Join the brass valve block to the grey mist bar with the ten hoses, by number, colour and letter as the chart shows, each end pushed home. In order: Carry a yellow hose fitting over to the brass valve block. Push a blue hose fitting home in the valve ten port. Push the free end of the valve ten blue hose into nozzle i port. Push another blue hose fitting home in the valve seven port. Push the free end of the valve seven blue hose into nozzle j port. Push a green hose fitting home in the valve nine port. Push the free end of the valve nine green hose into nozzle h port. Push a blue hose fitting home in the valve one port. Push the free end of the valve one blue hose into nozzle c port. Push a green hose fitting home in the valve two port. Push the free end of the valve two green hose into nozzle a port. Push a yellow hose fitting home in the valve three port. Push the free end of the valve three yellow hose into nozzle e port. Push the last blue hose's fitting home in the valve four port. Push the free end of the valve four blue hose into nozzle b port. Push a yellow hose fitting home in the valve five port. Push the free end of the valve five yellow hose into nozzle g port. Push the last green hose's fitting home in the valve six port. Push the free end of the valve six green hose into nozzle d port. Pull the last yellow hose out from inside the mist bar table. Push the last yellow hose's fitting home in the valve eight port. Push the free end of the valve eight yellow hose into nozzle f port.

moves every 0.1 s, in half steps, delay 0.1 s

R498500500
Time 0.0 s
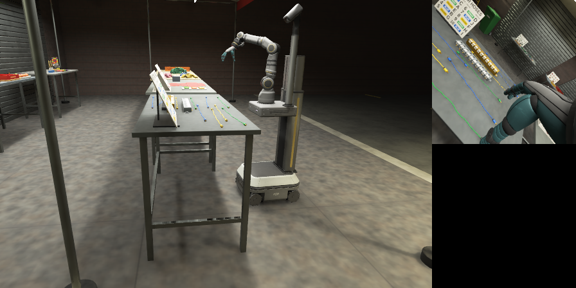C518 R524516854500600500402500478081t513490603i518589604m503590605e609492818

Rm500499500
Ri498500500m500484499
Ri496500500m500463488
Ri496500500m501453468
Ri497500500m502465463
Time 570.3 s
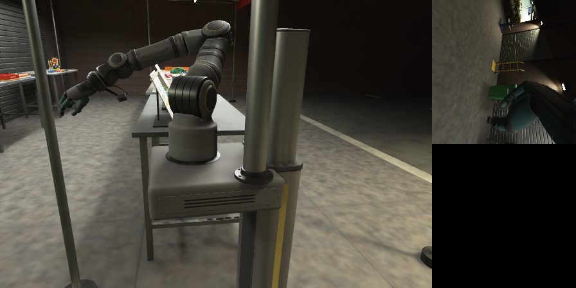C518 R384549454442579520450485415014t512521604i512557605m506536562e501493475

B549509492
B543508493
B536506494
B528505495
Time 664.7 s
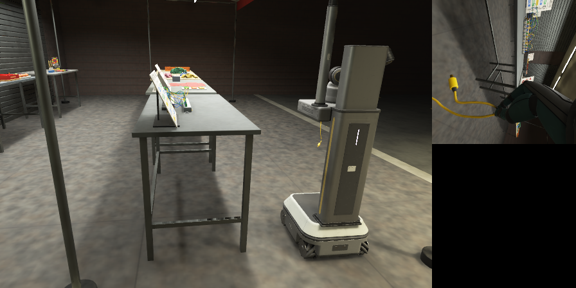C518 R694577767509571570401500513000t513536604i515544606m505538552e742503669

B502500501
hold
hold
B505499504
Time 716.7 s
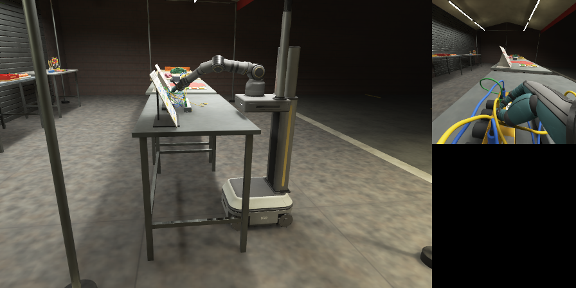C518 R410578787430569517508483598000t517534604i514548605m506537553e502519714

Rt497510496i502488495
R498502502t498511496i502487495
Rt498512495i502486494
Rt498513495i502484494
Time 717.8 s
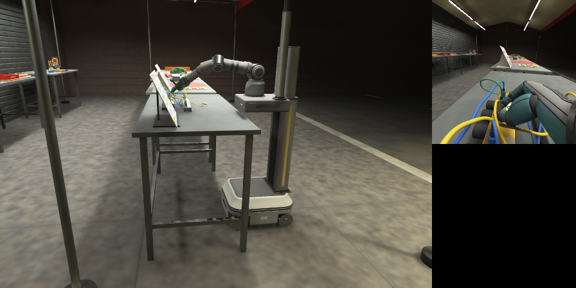C518 R410578787430570517507484598000t516533604i514548606m506538553e502518714

R502496498t498488501i499510500m500500504
R504494499t497489500m500500503
R509490497t498492500i500503500m500500502
R513484496t499494500m500500502
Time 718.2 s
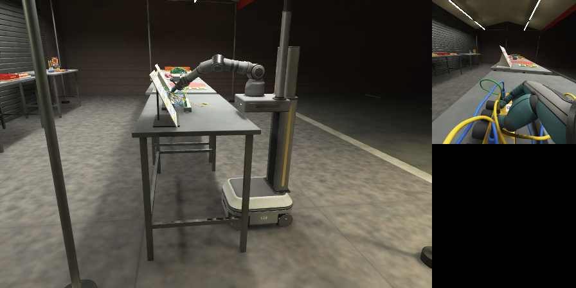C518 R410578787430570517507484598012t513522604i513557605m506536559e502518714

R521464495m500500502
R525442494
R523416493t500499500m500500502
R517400497t501502500
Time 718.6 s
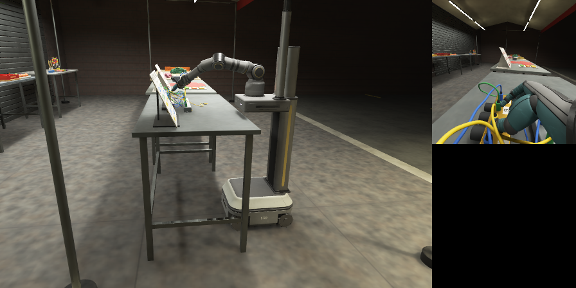C518 R412573786430570517507484598017t512517604i513558605m506536561e503514711

R509400497t501503500
R504412501t501503500
R502440500t500502500
hold
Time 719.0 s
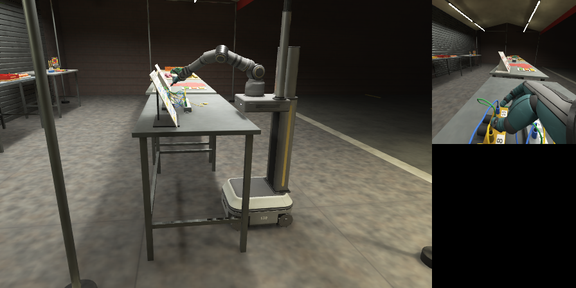C518 R415559785430570517507484598015t513520604i513558605m506536562e508502712

Rt500501500
hold
hold
hold
B500495500
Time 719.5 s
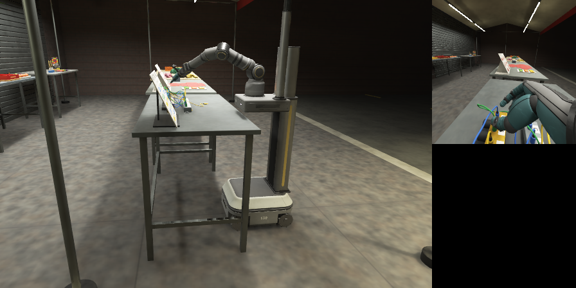C518 R415555785430570517507484598013t513521604i513558605m506536562e509499713

B500486500
B500475500
B500465499
B500456499
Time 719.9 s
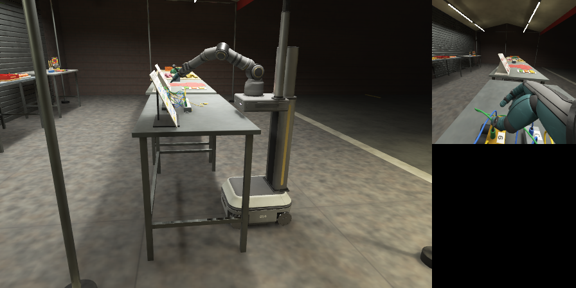C518 R414555792430570517508484598013t513521604i513558605m506536562e508500718

B500447499
B500440500
B500434500
B500430499
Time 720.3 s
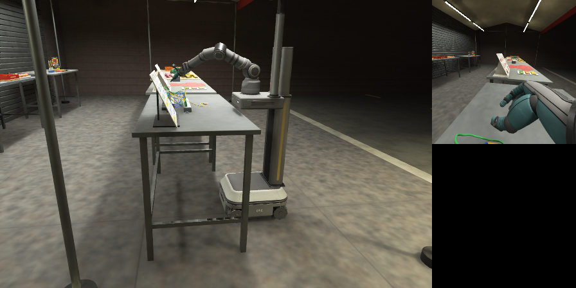C518 R410555814430570517508484598013t513521604i513558605m506536562e505500738

B500427499
B500426499
B500426499
B500428499
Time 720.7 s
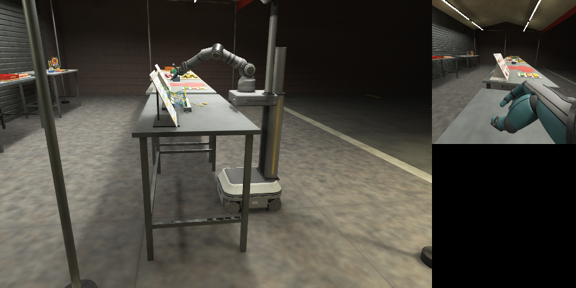C518 R406555843430570517508484598013t513521604i513558605m506536562e500500766

B500432500
B500438500
B500444499
B500452499
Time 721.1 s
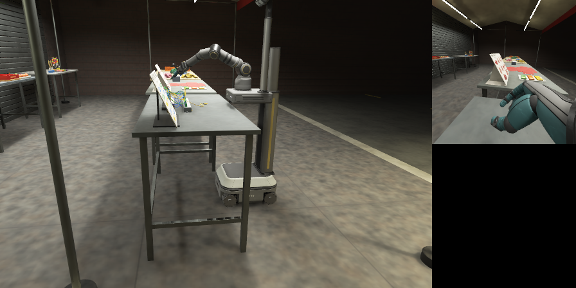C518 R402555870430570517508484598013t513521604i513558605m506536562e496500794

B500461499
B500471500
B500481500
hold
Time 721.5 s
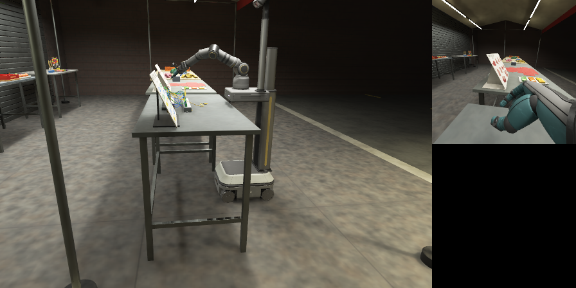C518 R399555885431570517508484598013t513521604i513558605m506536562e493500810

hold
hold
hold
hold
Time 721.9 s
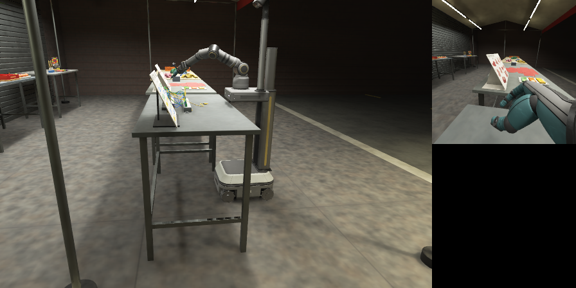C518 R399555885430570517508484598013t513521604i513558605m506536562e493500812

R505490495
R516480484500498500500
R547472456500486498500
R581470433500472498500
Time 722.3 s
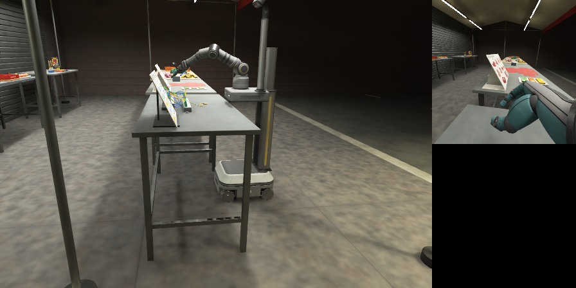C518 R400554885430570517508484598013t513521604i513558605m506536562e493499812

R596476421499454496500
R600486424497442495500
R590494434495434493500
R581500441497428493500e543474470
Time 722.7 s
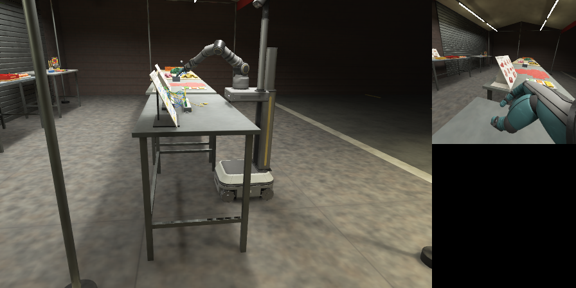C518 R414550873430571501485484598013t513521604i513558605m506536562e503492799

R575502446497426493500e531472496
R568502449497424493500e520470515
R566502451497424493500e513468532
R564502453497424493500e508468544
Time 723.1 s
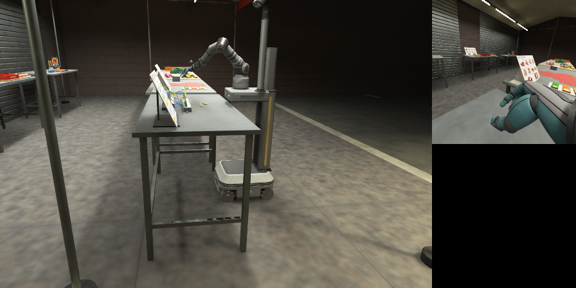C518 R425550864437573474449486585013t513521604i513558605m506536562e509488796

R562504450497424493500e501474547
R558504450497424493500e497480550
R556504448497424493500e491486547
R554504445497424493500e487492545
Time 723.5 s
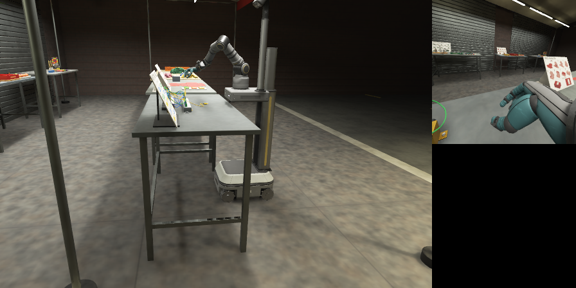C518 R435551855454575452420489559013t513521604i513558605m506536562e510483802

R553504443495424493500e484498540
R549504440495424493500e481502536
R547504440497424492500e480508529
R544504436497424492500
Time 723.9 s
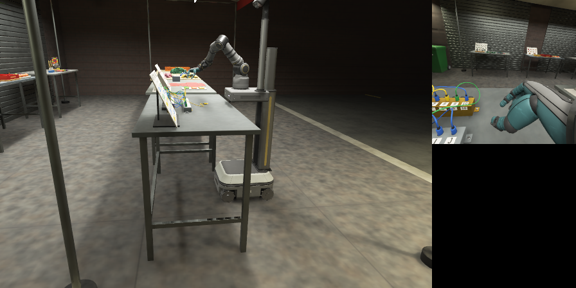C518 R444552846479575438403493524013t513521604i513558605m506536562e508482808

R540506433497424493500
R535506428497424493500
R531506428497424493500
R525506423497424493500
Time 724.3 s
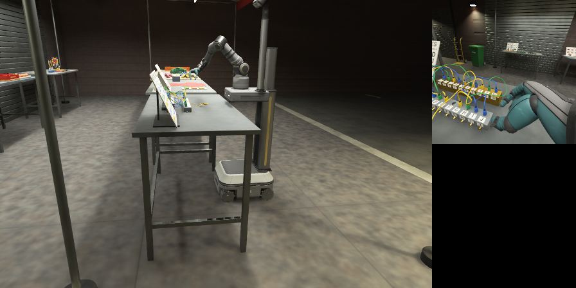C518 R451552835507575434401496485013t513521604i513558605m506536562e505484811

R519508422497424493500
R514512419497424493500e484516502
R512518419497424493500e487512508
R512524419497426493500e484516510
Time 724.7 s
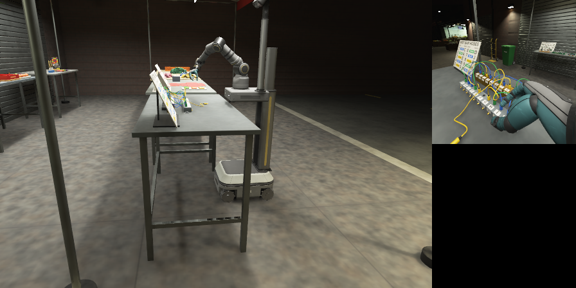C518 R456554823535573442415499448013t513521604i513558605m506536562e503487811

R513534425497426493500e480522509
R515542427497426493500e473532504
R516552434497426493500e469538504
R515560438497428493500e464548497
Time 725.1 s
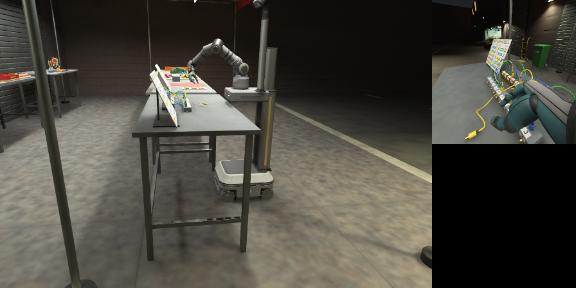C518 R459559812557571459442501419013t513521604i513558605m506536562e500490812

R517568442497428493500e463556493
R518576446497428495500e463562491
R522596445497428495500e462576482
R526612445499432496500
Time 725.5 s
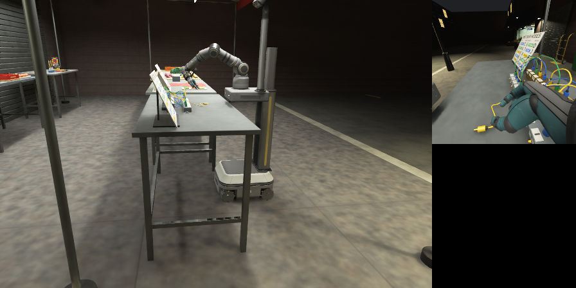C518 R462570804571568484477501403013t513521604i513558605m506536562e494497811

R527612453499448496500
R524596463500466498500
R518570476
R512546486
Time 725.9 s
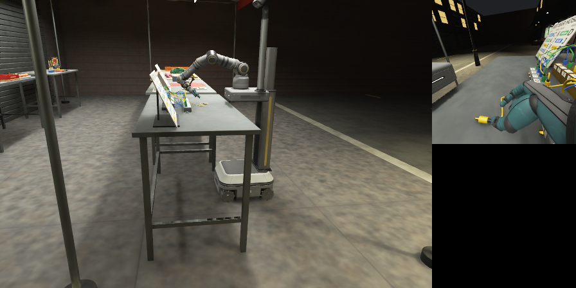C518 R466586798574567504504501400013t513521604i513558605m506536562e489510807

R507526493
hold
hold
hold
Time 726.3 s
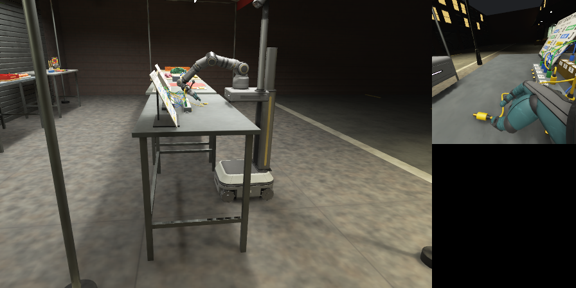C518 R467590796574567505506501400013t513521604i513558605m506536562e489513806

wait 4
R500498502
hold
hold
R512504504498496502500
R526508504497492506500
R542514504497488510500
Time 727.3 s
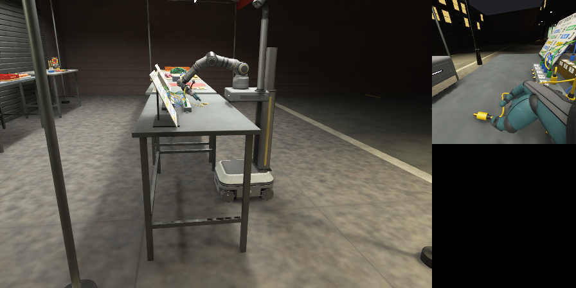C518 R468591797574567505506501400013t513521604i513558605m506536562e489513806

R548518505496486514500
R544522504498486514500
R534524503
R522524503499494506500
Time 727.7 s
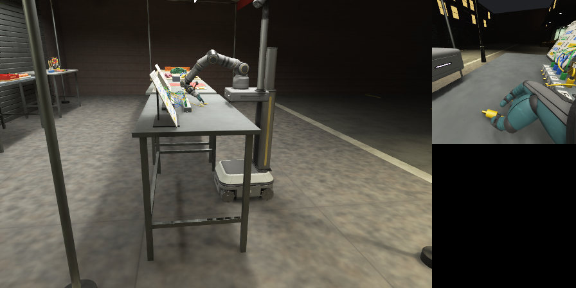C518 R474594797569572509513499401013t513521604i513558605m506536562e491509803

R514520502
hold
hold
R500502500
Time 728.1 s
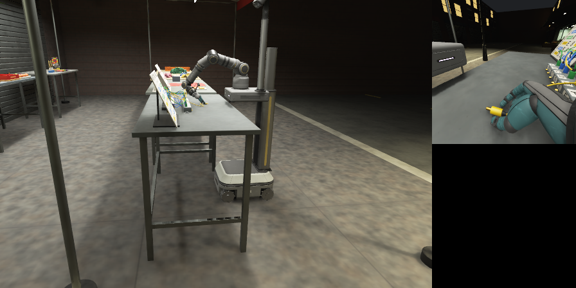C518 R476597797567573509515499401013t513521604i513558605m506536562e491509802

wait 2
R500500502
Rt500502500i500497500
Rt500504500i500495500
Rt500504500i500495500
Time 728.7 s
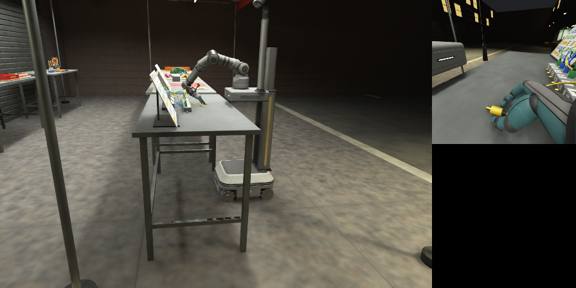C518 R476597797567573510515499401012t513522604i513556605m506536562e491510802

R500500500t500504500i500495500
Rt500504500i501495500
Rt500504500i501495500
Rt500504500
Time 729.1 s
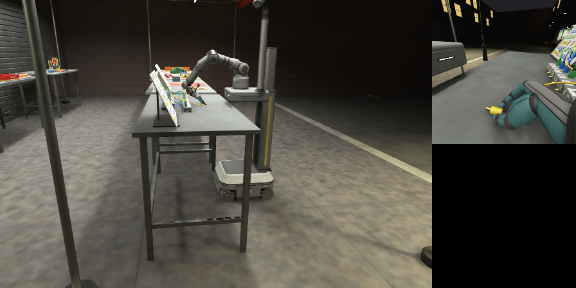C518 R476597797567573509515499401005t513526604i513551606m506536562e491510802

Rt500504499i500495498
Rt500509497i501490496m500500498
Rt501514495i502486494m500500497
Rt500509497i501492497
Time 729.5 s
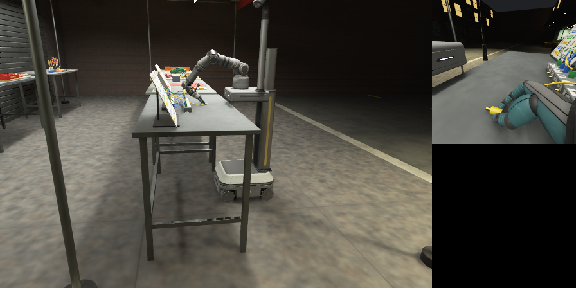C518 R476597797567573510515499401003t513527605i513549605m506536561e491510802

Rt500506498i501495498m500500497
Rm500500497
hold
Rm500500497
R500496502
R500492502
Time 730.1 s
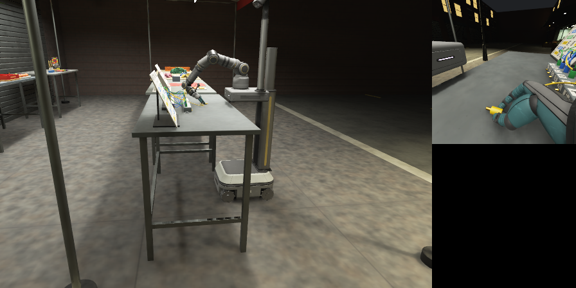C518 R476597797567573510515499401003t513527604i513549605m506536557e491510802

R500482502m500501498
R500470502
R500462500
R500458500
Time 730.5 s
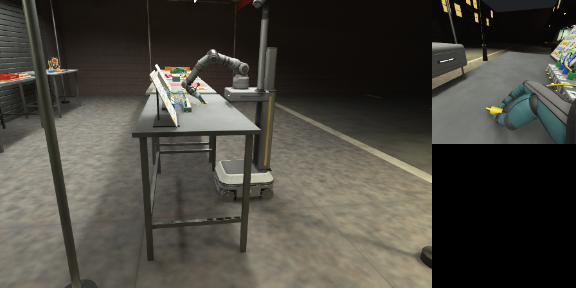C518 R476596797567573509515499401003t513527604i513549605m506537555e492508802

R500468500
hold
hold
hold
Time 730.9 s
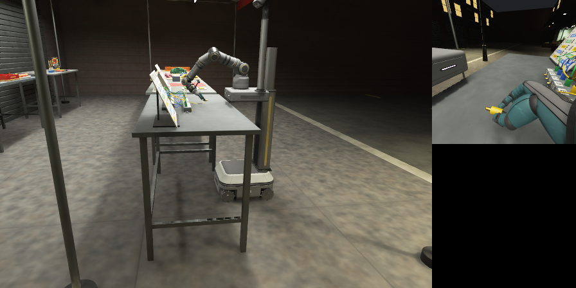C518 R476590797567573509515499401004t513527604i513549605m506537554e493505802

R500498502
hold
R500498502t501507498i501493498
R496488499t501508498m500500499
R493472495i501492498
R496434487503504510500t501509498
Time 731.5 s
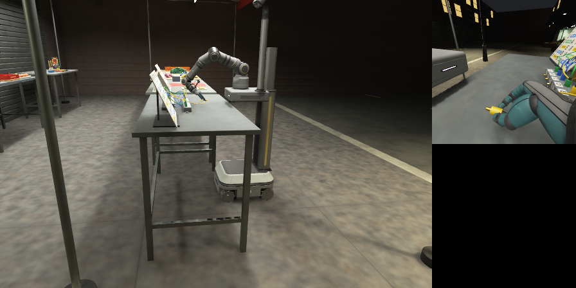C518 R476589797567573509515499401003t513527604i513549605m506537554e493504802

R501398480505508521500
R503384476509516538500
R498390471511520550500t502510497i502489496
R483410467511524560500t501512496i502487495
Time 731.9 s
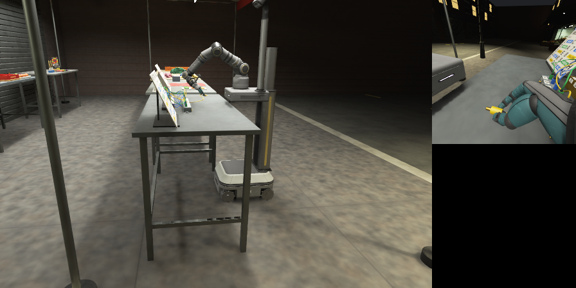C518 R476578795561579509511503401003t513528604i513550606m506537553e501493802

R465428463513526565500t502514495i503485494
R449442460513526565500t502516494i503484493
R439452459513526565500t502518493i503482492
R435460458513526565500t501511496i501488495m500501499
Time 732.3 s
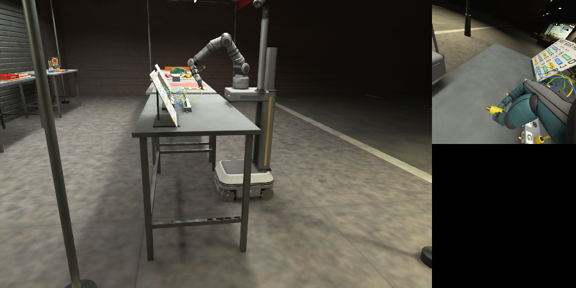C518 R471566789533594509496510401002t513528604i514549605m506537553e518477804

R433466458514526567500t501513495i500486494
R431470458514526567500t502515494i499484493
R430476455514526567500t503518493i503483493
R428484455514526567500t503519493i504482492
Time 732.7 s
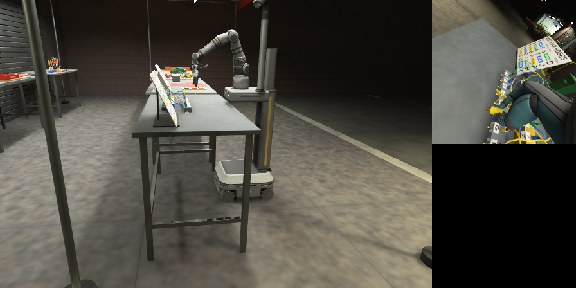C518 R460561783501599513478513403003t513528604i513549605m506538552e529471807

R430494455513526567500t503518493
R445502464510522556500
R461512474508516542500
R474516482508512531500t502519493i504481492
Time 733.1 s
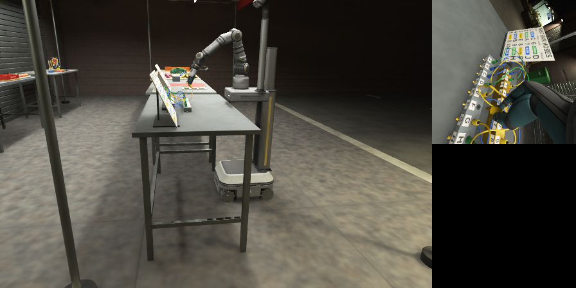C518 R448559776471593521461509408002t514529604i513549605m506538552e533469808

R481524489509510524500
R488532498512510518500t501513496i503486495e469504522
R486532496509510522500t500508498i502490497e454506540
R481548489507512533500e432516539
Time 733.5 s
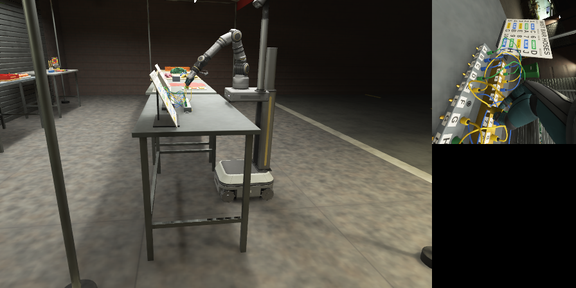C518 R445561774460588526455506411002t513529604i513549605m506538552e531470807

R477568478506514545500e415536512
R484580473502512543500t501511497i501489496e413546487
R491582476500508530500t501513496i501487495
R498566488t501515495i502485494
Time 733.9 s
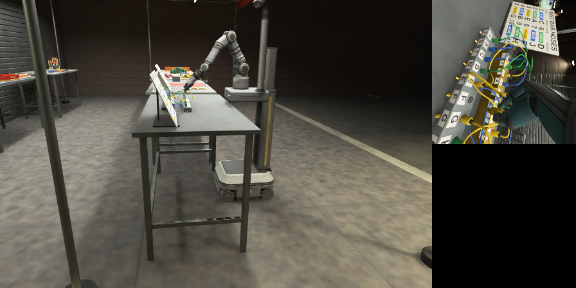C518 R441571773446577535447502415003t512527604i514548605m506538552e520474810

R501548496t502514496i503487495
R500528500t502510497i502490497
hold
hold
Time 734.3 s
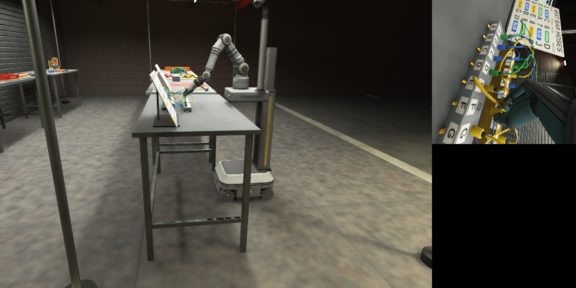C518 R441580771442573536446498416003t512528604i515549606m506538552e513479807

hold
hold
hold
hold
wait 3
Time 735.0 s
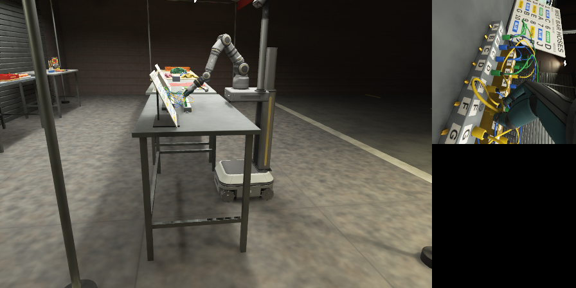C518 R441580771442573536446498416003t512528604i514549606m506538552e512479807

hold
hold
hold
hold
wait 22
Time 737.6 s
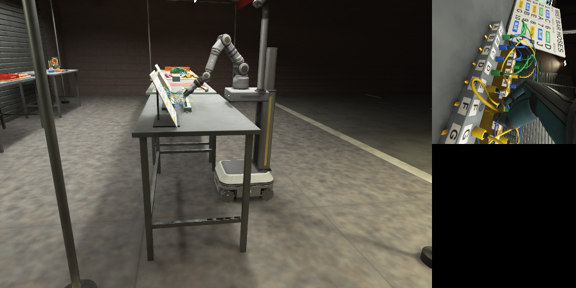C518 R441580771442573536446498416003t512528604i514549606m506538552e512479807

hold
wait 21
R500504502497500506500
R500508502492500511500
R502512502490500513500
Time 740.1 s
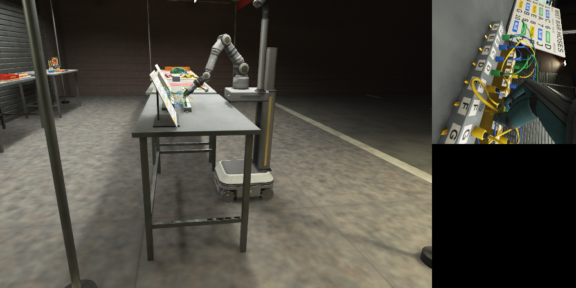C518 R441580771442573536446498416003t512528604i514549606m506538552e512479807

R502512502490500511500
R500510502
R500512502
R500512502
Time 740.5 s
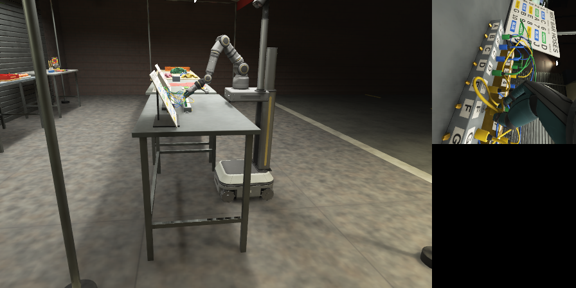C518 R441582771437571532446491416003t512528604i514549606m506538552e509481808

R500512502500500502500
hold
hold
Rt501511497i501488496
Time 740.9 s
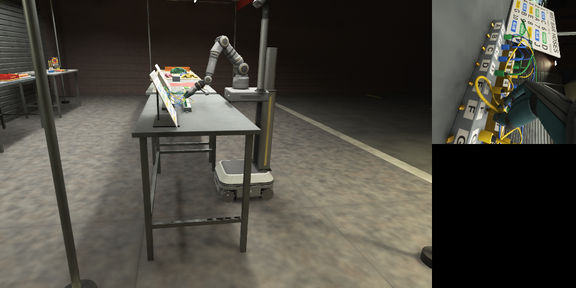C518 R441584771437570532446490416003t512528604i514549606m506538552e508483807

Rt502513496i502486495
Rt502515495i502484494
Rt503517494i503482492
Rt503520493i504479491
